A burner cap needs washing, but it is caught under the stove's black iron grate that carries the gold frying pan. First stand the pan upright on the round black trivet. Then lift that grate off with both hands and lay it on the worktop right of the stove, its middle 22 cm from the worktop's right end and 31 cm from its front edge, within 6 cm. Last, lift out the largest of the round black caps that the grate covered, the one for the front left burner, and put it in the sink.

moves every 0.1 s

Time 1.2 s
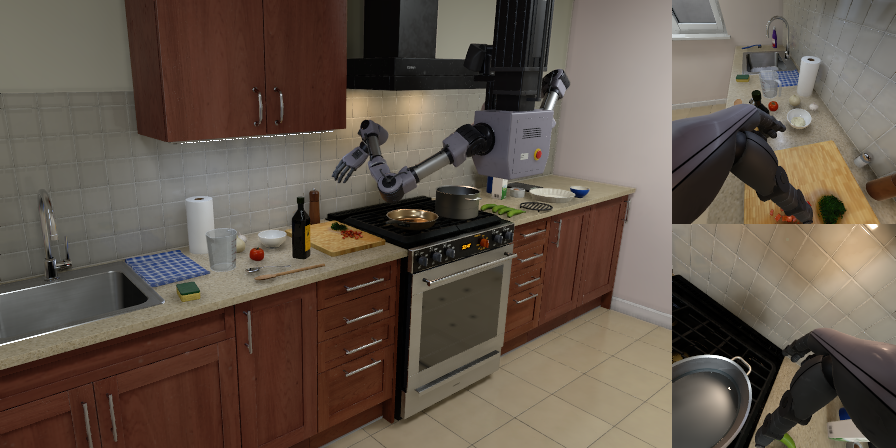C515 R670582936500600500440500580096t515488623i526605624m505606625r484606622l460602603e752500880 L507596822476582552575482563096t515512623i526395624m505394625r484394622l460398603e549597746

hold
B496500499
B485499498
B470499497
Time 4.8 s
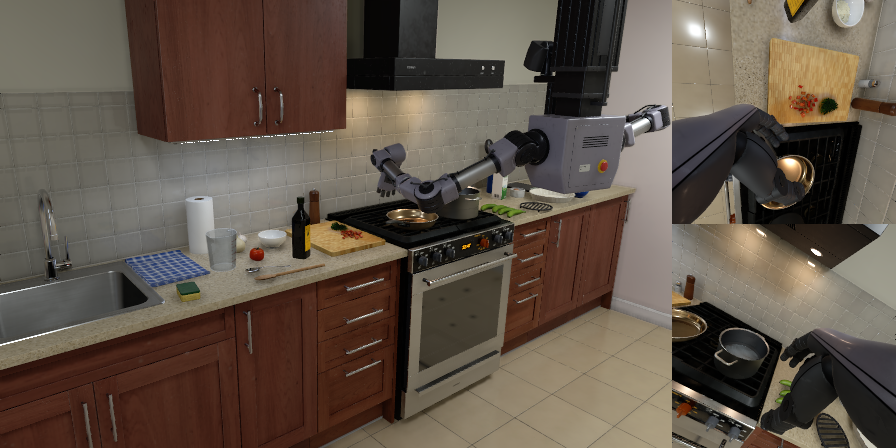C515 R734587876470594514445471578078t515502625i525595626m505594625r485594622l462593608e824535798 L549603807511522597523405519060t515489625i524414626m505414625r486417622l464417610e576594695

R498506505507497510500t500498500 L506498514521487470500t500497500i500504500m500505500r500503500l501502500
R499507505507498510500 L507499513521487469500t500499500i500504500m500505500r500502500l500502500
R499507504507498510500 L506499512520487468500t501489499i500505500m500502500
R499507504507499510500 L506498512519487468500t502474496i499513499m500505499
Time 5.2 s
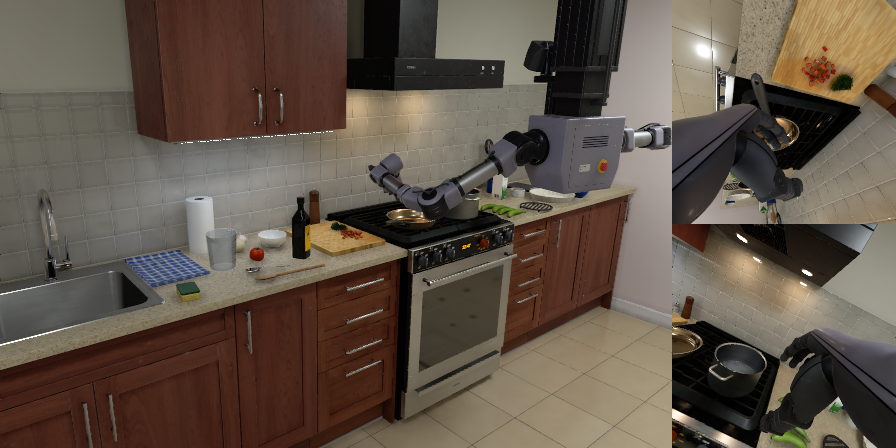C515 R733589878457587522447456573078t515500625i525593625m505593625r485594622l462593608e828554795 L551601813495493600477403492048t515483624i523420626m505419625r486419622l465419610e580599694

R499507504507500509500e500551491 L506498511518487467500t500501500i500501500m500501500
R499507503507501509500e499544491 L506499509518488467500
R498506503507502509500 L505499507517488467500
R499507502506502509500 L504500506516488466500
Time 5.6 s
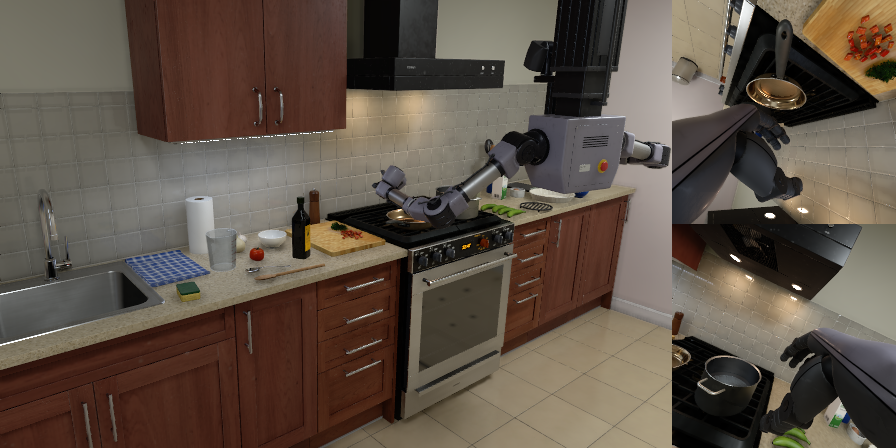C515 R732591880447579531455443568078t515500625i525593625m505593625r485594622l462593608e827573792 L552600816470478593440428464051t515486625i523420626m505420625r486419622l465419610e586607694

R498506502506503509500 L502501505516488466500
R498507502506504508500 L502503505516488466500
R496506502505505507500 L503507505516488467500
R496506501504505506500 L503509507516486468500
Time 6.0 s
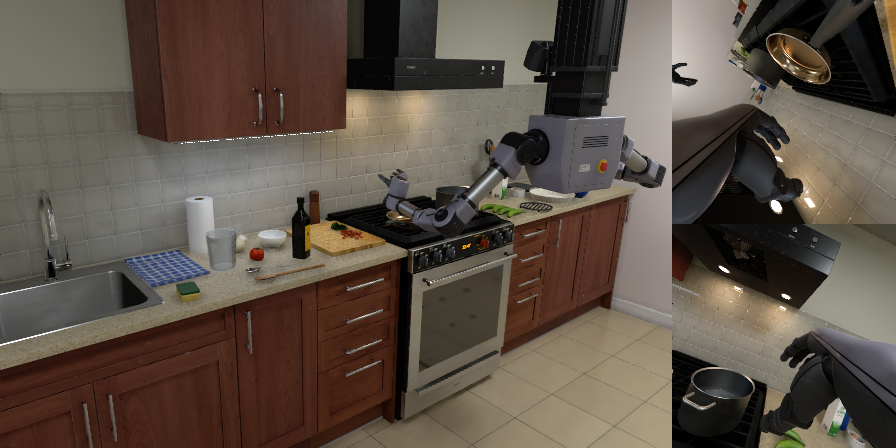C515 R730594881441570540466433566078t515500625i525593625m505593625r485594622l462593608e822591787 L551602817444480580424473441052t515487625i523420626m505420625r486419622l465419610e594616695

R496504501504506505500 L506513509517481470500
R495504502504506503500 L509512511517477474500
R493504502503506503500 L510506511517475476500
R493503501502506502500 L510498511516474476500
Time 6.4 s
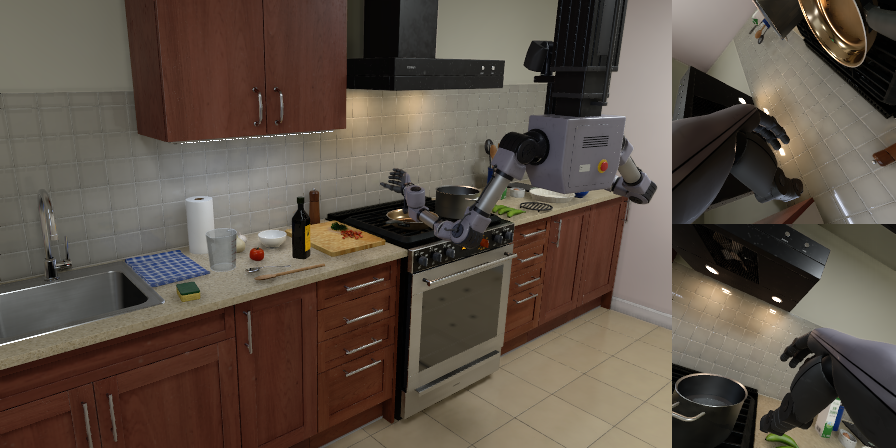C515 R728595882441565548475428565078t515500625i525593625m505593625r485594622l462593608e812607783 L553606821416491554445516418052t515487625i523420626m505420625r486419622l465419610e613630704

R493502501502507501500 L508488510516473476500
R493501501501507499500 L506482508516474475500
R492500501500506498500 L503482507516479473500
R491499500500505498500 L501486507516484470500
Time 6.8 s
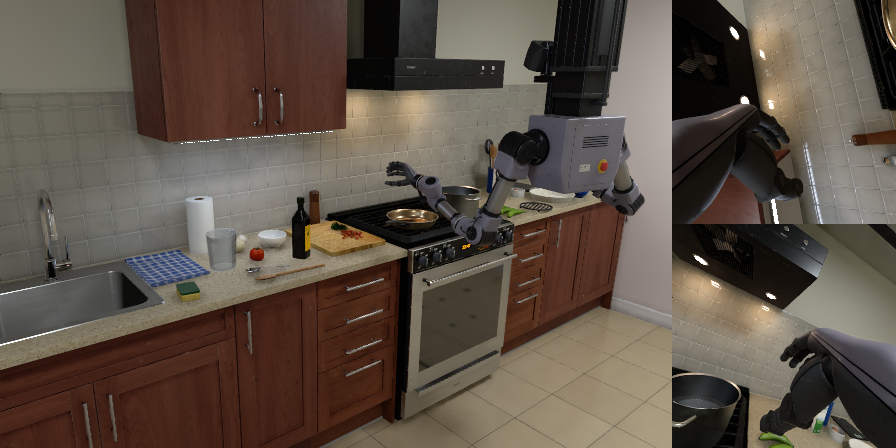C515 R725595883447565554480428566078t515500625i525593625m505593625r485594622l462593608e800619782 L555602823405517525486548414052t515487625i523420626m505420625r486419622l465419610e632635723

R491500499500505497500 L500493508517489467500
R491499498499504496500 L501499511519494466500
R492498498499504495500 L503503514519498466500
R492497498499503494500 L505504516518499466500
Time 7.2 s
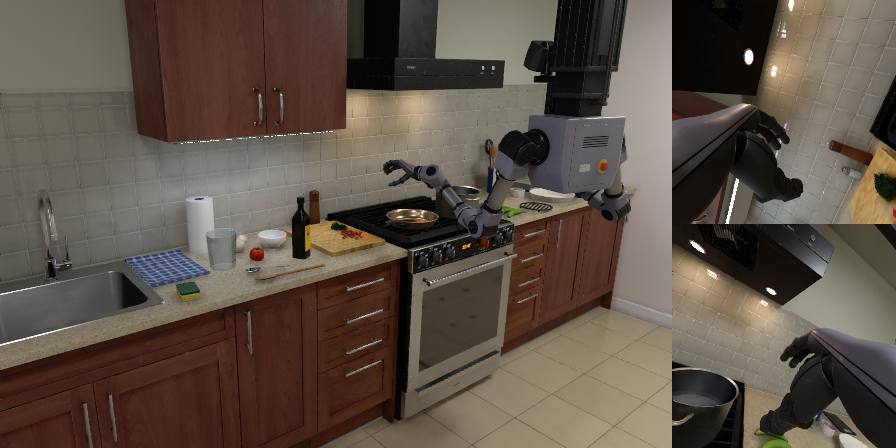C515 R722595882454568557480430568078t515500625i525593625m505593625r485594622l462593608e787626782 L556603828421555528521567429052t515487625i523420626m505420625r486419622l465419610e637632737

R492497498498503494500 L507503517517500465500
R492496497498502493500 L509502517516501464500
R493496496497502493500 L510500517514502463500
R493496495497502493500 L510498516512502463500
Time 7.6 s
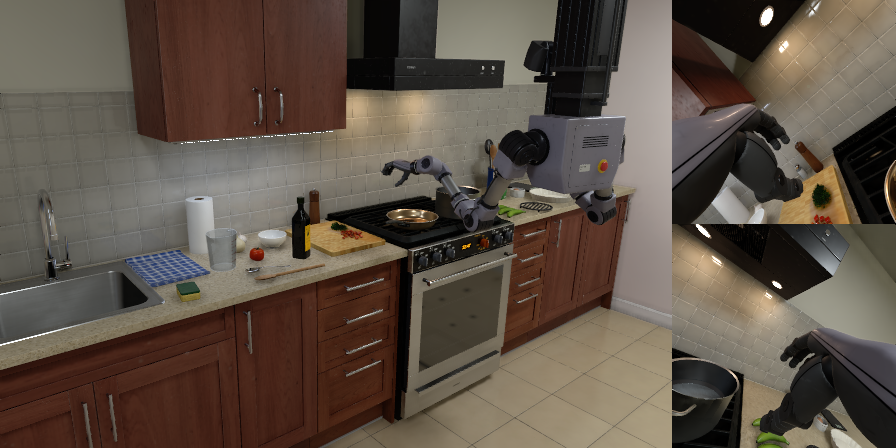C515 R720594881462574555475434571078t515500625i525593625m505593625r485594622l462593608e775630785 L562605835457580543554561442052t515487625i523420626m505420625r486419622l465419610e635628745

R494495495497502493500 L510495513510503462500
R494495494496501492500 L510494508507503462500
R495494494496500492500 L510491502503503462500
R495494494496500492500 L509489496500503464500
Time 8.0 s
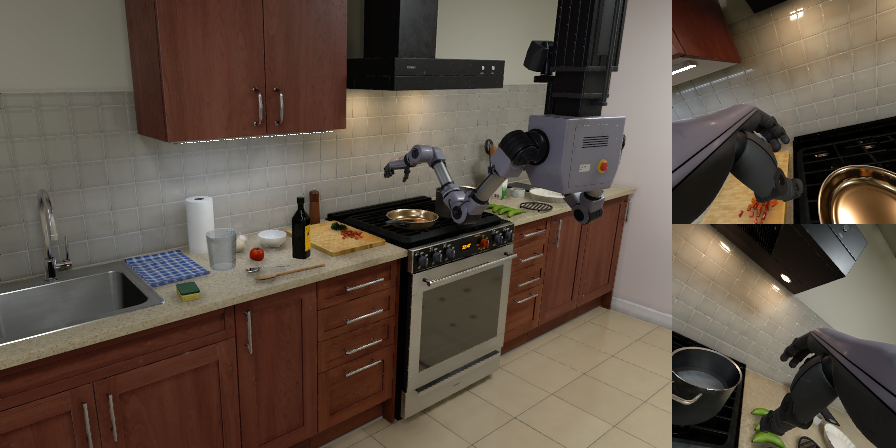C515 R718592878471580552470441575078t515500625i525593625m505593625r485594622l462593608e762631789 L568602838504586550577529443052t515487625i523420626m505420625r486419622l465419610e623621749

R496494492496499492500 L507488491497503470500
R495494491496499493500 L505489488496503477500
R498495495498499495500 L504493492497502487500
R499498498 L502498496
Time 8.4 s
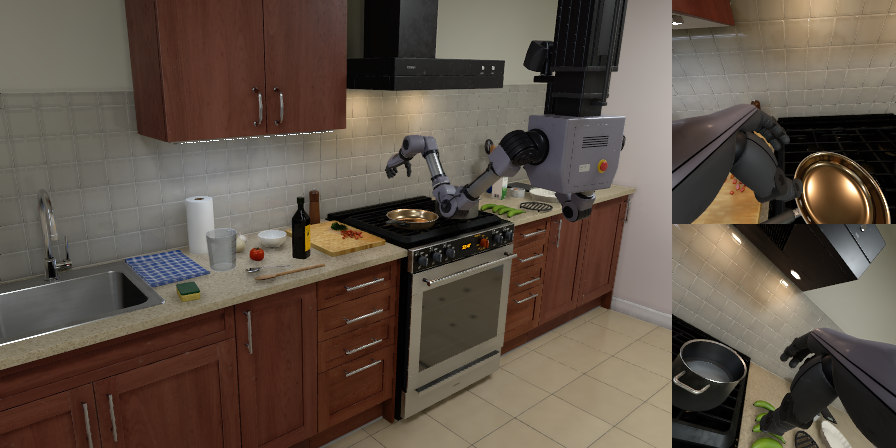C515 R716590875477584549464446577078t515500625i525593625m505593625r485594622l462593608e752630792 L570599835529584546580506440052t515487625i523420626m505420625r486419622l465419610e612616748

L501501499499500499500
hold
hold
hold
hold
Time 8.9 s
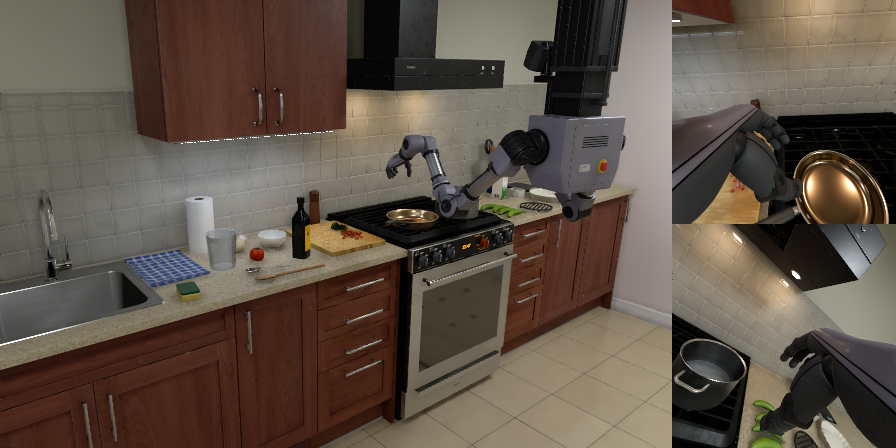C515 R716590875477585548464447576078t515500625i525593625m505593625r485594622l462593608e752629792 L571599834529584546580504440052t515487625i523420626m505420625r486419622l465419610e611616748

R500502500 L500501500
R500506500e499506501 L500506500e500506500
R500513500e499512502 L500513500e500513500
R500519500e499519502 L500519500e500520500
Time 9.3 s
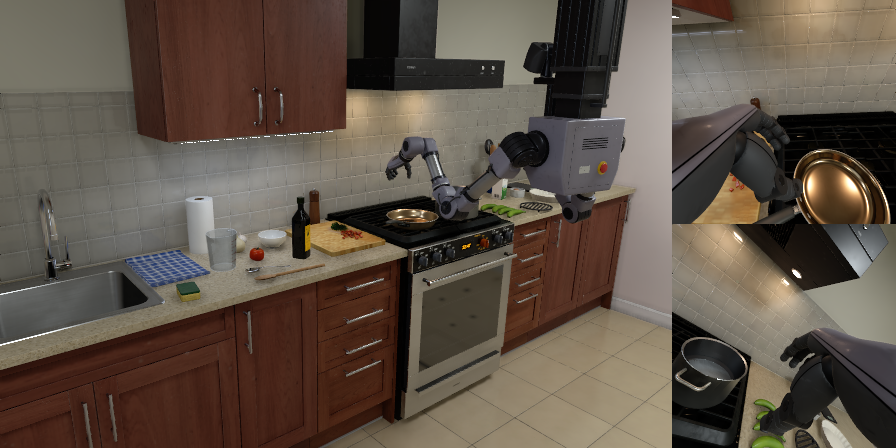C515 R716593875477585548464447576078t515500625i525593625m505593625r485594622l462593608e752632792 L571602834529584546580504440052t515487625i523420626m505420625r486419622l465419610e611618748

R500524500e500523499 L500524500e500523499
R500529500e501525496 L500528500e501526497
R500528500e501524496 L500528500e501525497
R500526500e501523499 L500526500e501524498
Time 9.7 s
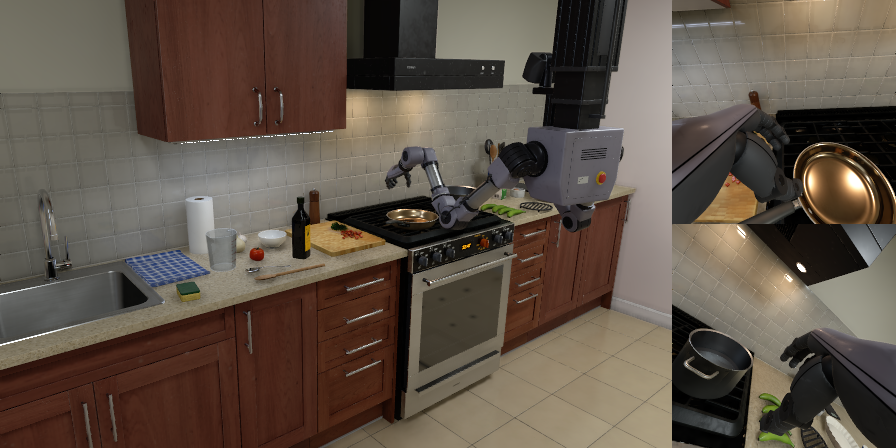C515 R716604875477585548464447577078t515500625i525593625m505593625r485594622l462593608e753642791 L571612834529584546580505440052t515487625i523420626m505420625r486419622l465419610e612628748

R500522500e500522501 L500522500e500523500
R500521500e499522502 L500521500e500522500
R500522500e499522502 L500522500e500522500
R500522500e499522502 L500522500e500522500
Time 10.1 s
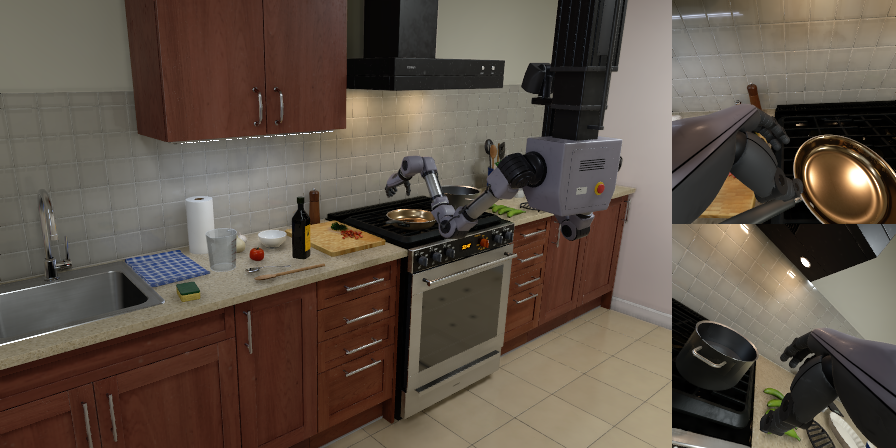C515 R716611875477585548464447576078t515500625i525593625m505593625r485594622l462593608e753651791 L571620834529584546580505440052t515487625i523420626m505420625r486419622l465419610e612637748

R500523500e500522501 L500523500e500523500
R500522500e500522501 L500522500e500522500
R500523500e500522500 L500523500e500523499
R500522500e499522501 L500522500e500522500
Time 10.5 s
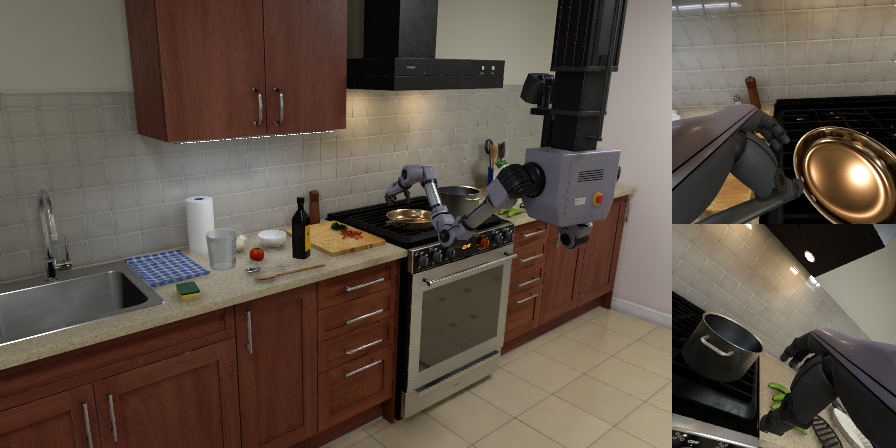C515 R716622875477585548464447576078t515500625i525593625m505593625r485594622l462593608e753660791 L571631834529584546580505440052t515487625i523420626m505420625r486419622l465419610e612647748

R500521500e499521502 L500521500e500522500
R500517500e498520505 L500517500e499520502
R500512500e498515506 L500512500e499516502
R500505500
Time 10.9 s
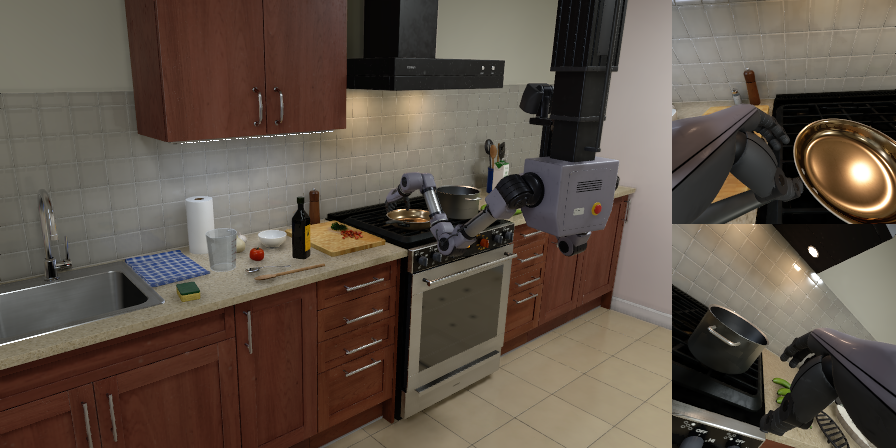C515 R716629875477585548464447577078t515500625i525593625m505593625r485594622l462593608e752669792 L571638834529584546580504440052t515487625i523420626m505420625r486419622l465419610e611655748

R500501500 L500501501
hold
hold
hold
